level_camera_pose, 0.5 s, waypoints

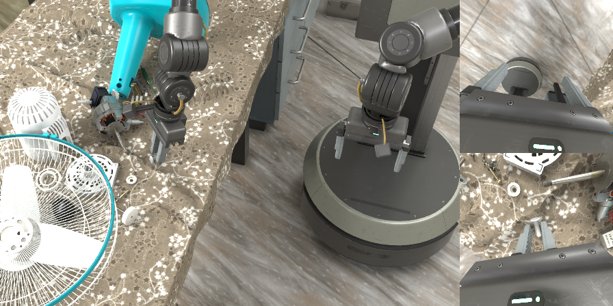R -184 1134 892, -25 96 -13, -48 0 88, 20. L 266 1017 780, 0 100 0, -96 0 30, 110. Camera 1160, -1 79 62, 100 2 0
R454783473475596487452500588020 L567754445500600500404500530110

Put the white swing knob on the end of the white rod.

R454787473476596487453500588020
